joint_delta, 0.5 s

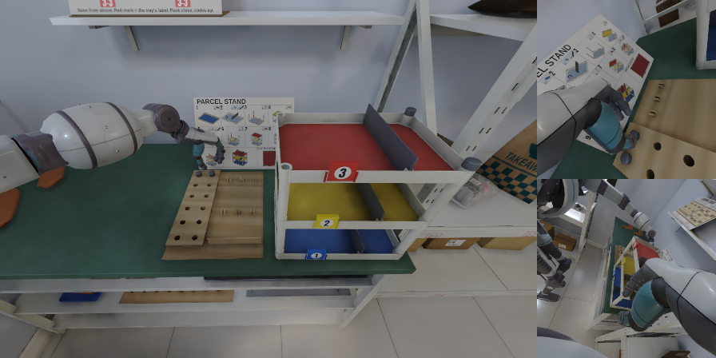R joints 8 74 59 113 122 -107 -41, 402 -527 402, 0 0 -100, 34 94 0, 33, tips 21 31 153, 29 85 155, 6 85 154. L joints 106 46 -89 79 93 -46 -14, 876 216 90, 0 0 -100, -72 70 0, 43, tips 22 -27 153, 34 -90 154, 9 -89 155. Torso joints 450. Base. Head -1 42. Camera 215 -1 593, 74 -1 -67, -2 -100 0

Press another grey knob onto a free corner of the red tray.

Ri500500499 L484497506478505508474501t500500500i500500500m500500500 B500500500 E501500
